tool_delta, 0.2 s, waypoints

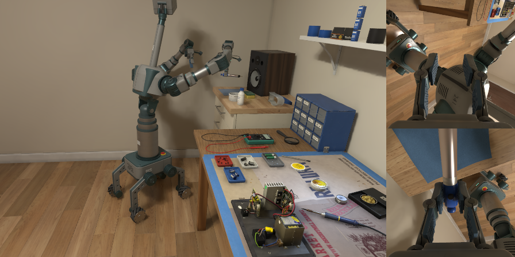R 268 381 2033, -1 100 2, -23 1 -97, 20. L 1 329 2131, 15 66 -74, 13 -75 -64, 40. Base. Camera 1394, 1 38 92, 100 -3 0

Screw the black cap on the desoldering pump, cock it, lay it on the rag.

R503497514500500498480 L500500500500500500500
